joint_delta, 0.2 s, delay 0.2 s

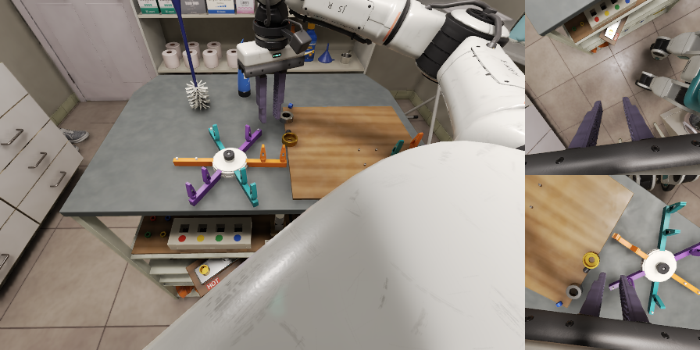R joints 86 64 -75 94 -92 101 48, 470 -387 106, 1 0 -100, 32 95 0, 27. L joints 102 48 -78 120 108 -103 14, 359 180 177, 0 0 -100, -88 -48 0, 40. Torso joints 368. Base. Head -42 50. Camera 127 -52 452, 47 -43 -77, -67 -74 0

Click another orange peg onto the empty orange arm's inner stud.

R475664517576527491449500 L500500500500499500500500 B500500500 E501500
